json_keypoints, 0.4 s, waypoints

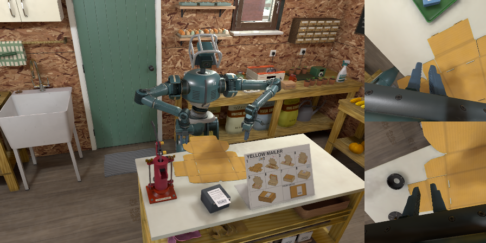R 407 -195 135, 0 1 -100, 1 100 1, 22. L 422 232 147, 0 1 -100, 75 -66 -1, 16. Base. Camera 1770 -471 1090, -85 16 -50, 17 98 3
{"right": {"points": [407.1, -195.7, 255.5, 406.4, -216.2, 135.4, 406.7, -174.0, 135.6]}, "left": {"points": [422.3, 230.6, 266.9, 435.8, 220.3, 146.8, 408.7, 244.0, 147.1]}, "base": [0.0, 0.0, 0.000]}

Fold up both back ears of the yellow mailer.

{"right": {"points": [409.2, -216.0, 190.7, 409.5, -224.8, 70.6, 409.6, -204.8, 70.8]}, "left": {"points": [418.1, 210.2, 194.9, 419.9, 201.0, 74.8, 416.7, 220.8, 75.0]}, "base": [0.0, -0.2, 0.000]}
